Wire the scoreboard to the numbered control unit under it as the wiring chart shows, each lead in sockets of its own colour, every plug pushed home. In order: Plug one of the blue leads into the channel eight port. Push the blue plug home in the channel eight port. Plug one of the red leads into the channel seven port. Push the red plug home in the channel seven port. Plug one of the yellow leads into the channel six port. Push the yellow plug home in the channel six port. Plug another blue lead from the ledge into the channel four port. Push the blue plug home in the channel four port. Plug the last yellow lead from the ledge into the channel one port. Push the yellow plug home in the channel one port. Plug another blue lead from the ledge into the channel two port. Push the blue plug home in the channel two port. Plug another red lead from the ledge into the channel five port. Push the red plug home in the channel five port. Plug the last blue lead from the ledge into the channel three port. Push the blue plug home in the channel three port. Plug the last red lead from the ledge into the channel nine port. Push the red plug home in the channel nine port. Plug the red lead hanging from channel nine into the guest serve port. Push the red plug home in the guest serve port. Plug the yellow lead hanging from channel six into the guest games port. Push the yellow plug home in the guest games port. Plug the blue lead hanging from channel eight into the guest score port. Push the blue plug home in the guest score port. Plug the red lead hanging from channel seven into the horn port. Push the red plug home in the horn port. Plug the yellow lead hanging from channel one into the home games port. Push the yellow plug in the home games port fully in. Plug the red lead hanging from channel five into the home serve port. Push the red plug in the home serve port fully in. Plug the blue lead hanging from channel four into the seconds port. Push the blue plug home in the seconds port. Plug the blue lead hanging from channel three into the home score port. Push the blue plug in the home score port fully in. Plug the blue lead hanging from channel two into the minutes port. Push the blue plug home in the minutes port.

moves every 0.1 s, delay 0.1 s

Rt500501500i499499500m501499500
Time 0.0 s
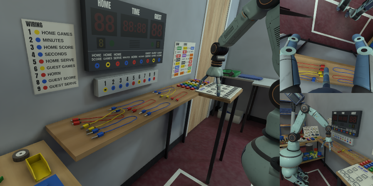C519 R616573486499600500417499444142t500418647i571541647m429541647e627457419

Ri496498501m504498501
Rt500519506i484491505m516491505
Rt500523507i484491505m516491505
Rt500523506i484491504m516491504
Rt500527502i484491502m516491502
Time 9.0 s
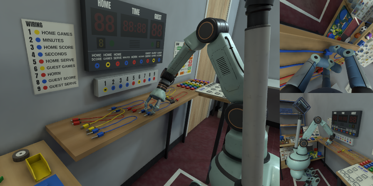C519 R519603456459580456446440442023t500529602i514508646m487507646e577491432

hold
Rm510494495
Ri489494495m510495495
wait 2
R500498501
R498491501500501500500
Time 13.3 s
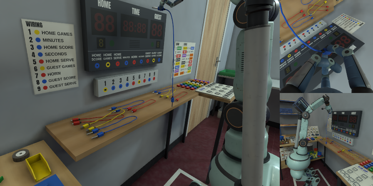C519 R526465462432573506427432506021t500529602i514503646m488502645e597477399

R538506516499504493500
R536512520499503493500
R533520523499501493500
R530530526499500494500
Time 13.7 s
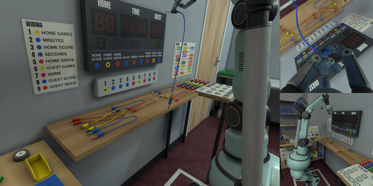C519 R543468468440579509421439512021t500529602i514503646m488502645e595477400

R526542527499500494500
R522549525500499494500
R519557523500499494500
R517560521500499494500
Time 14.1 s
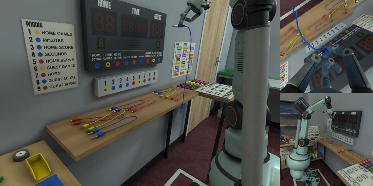C519 R555484479446584508417446512021t500529602i514503646m488502645e595477400

R515561518500498494500
R513561516500498494500
R511559513499499494500
R509554510500499495500
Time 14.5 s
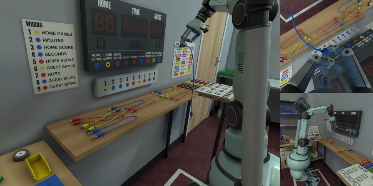C519 R562511487452588506413452510021t500529602i514503646m488502645e595477399

R506549510500500495500
R502544510500501496500
R496540515500504498500
R491538520501507500500
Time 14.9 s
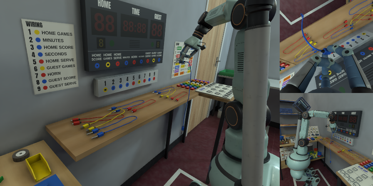C519 R565533491458591505410458511021t500529602i514503646m488502645e595477401

R483540527502513503500
R476541532502518505500
R469542535503522507500
R465540537504523509500
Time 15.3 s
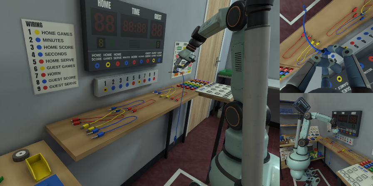C519 R558551502457589513414455526021t500529602i514503646m488502645e594478409

R464535536504522508500
R463531534504519507500
R464525530503513505500
R468520526502508503500
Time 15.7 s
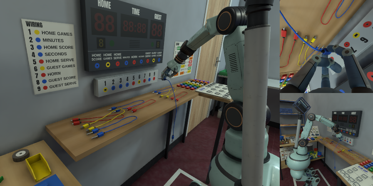C519 R543567518455584531431446548021t500529603i514503646m488502645e591482421

R474515521502504502500
R481509516
R487504511
R492502507
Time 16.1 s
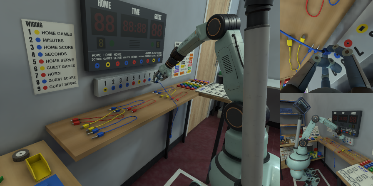C519 R532574528456582535436443552021t500529602i514503646m488502645e586487430

hold
hold
hold
hold
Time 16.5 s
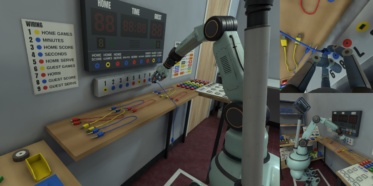C519 R530575530455582536436443551021t500529602i514503646m488502645e585488432

hold
hold
hold
hold
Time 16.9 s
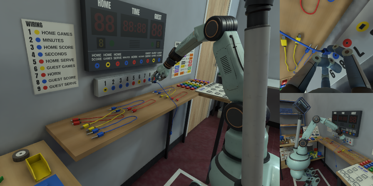C519 R530575530455582536436443551021t500529602i514503646m488502645e585488432

hold
hold
hold
hold
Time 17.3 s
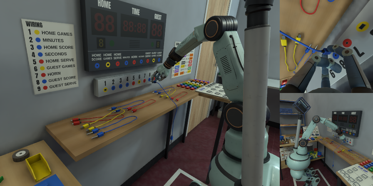C519 R530575530455582536436443551021t500529602i514503646m488502645e585488432

hold
hold
R500500501
R501499503501500501500
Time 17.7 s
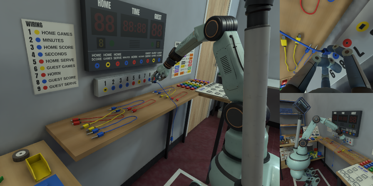C519 R530575530455582536436443551021t500529603i514503646m488502645e585488432

R502498505502499502500
R502497506502499503500
R502498506502499503500
R501499504
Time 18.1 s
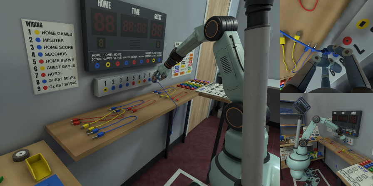C519 R531574531453580537437440550021t500529602i514503646m488502645e585488433

hold
hold
hold
hold
